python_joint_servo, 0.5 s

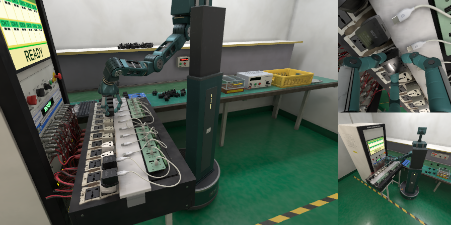R joints -102 58 45 -44 -101 -91, 38 578 175, 4 6 -100, -99 -9 -5, 35, tips 0 -27 151, 20 11 151, -23 14 151. Torso joints 659. Base. Camera -794 922 540, 68 -61 -41, -68 -74 -2
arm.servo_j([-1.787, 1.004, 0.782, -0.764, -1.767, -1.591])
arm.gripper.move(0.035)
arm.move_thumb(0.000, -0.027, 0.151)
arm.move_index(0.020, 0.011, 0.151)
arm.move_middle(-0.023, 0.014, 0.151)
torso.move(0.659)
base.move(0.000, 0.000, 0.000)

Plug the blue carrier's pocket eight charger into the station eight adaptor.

arm.servo_j([-1.787, 1.005, 0.785, -0.765, -1.768, -1.593])
arm.gripper.move(0.040)
arm.move_thumb(0.000, -0.031, 0.151)
arm.move_index(0.023, 0.013, 0.151)
arm.move_middle(-0.026, 0.015, 0.151)
